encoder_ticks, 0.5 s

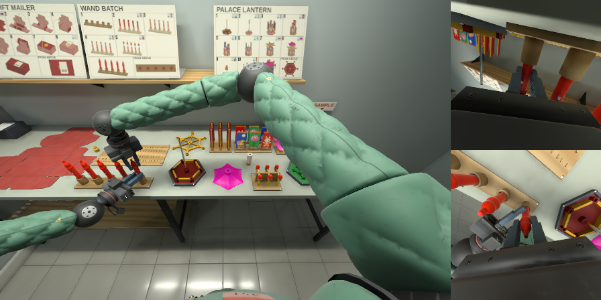R joints 98 -3 -103 91 97 -77 -125, 634 315 130, 0 0 -100, 60 -80 0, 23. L joints 66 81 -105 130 -66 -31 133, 629 317 74, 85 -52 -10, 53 85 0, 18. Torso joints 624. Base. Camera 144 -5 610, 74 -11 -67, -15 -99 1
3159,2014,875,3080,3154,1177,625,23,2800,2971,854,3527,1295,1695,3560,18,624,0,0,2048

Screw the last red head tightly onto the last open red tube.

3188,2006,845,3079,3187,1211,1337,20,2801,2971,854,3528,1298,1696,3558,0,623,0,0,2048
